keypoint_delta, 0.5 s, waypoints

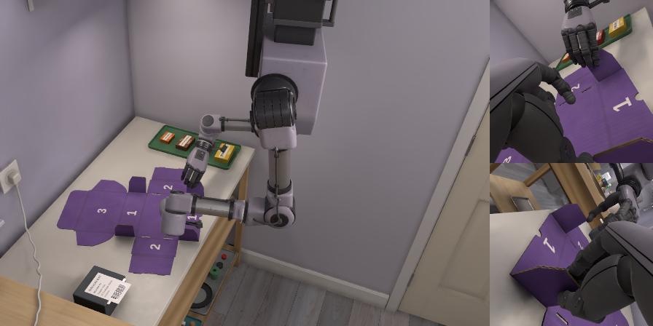R -104 1324 1454, -35 90 -25, 0 -27 -96, 1, tips 15 37 124, 21 53 125, 5 53 124, -11 52 121, -29 50 109. L -141 1291 1244, -4 94 33, 13 34 -93, 40, tips 15 -8 118, 24 -84 120, 5 -44 75, -11 -40 66, -27 -38 60. Base. Camera 1380, 5 64 77, 100 -7 0

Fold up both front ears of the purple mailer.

R500493499499507524499494476t500488501i501514500m500513501r499516501l496517500 L457490516500500508508491515t500500501i500497501m500500500r500501500l500500500 B500500500
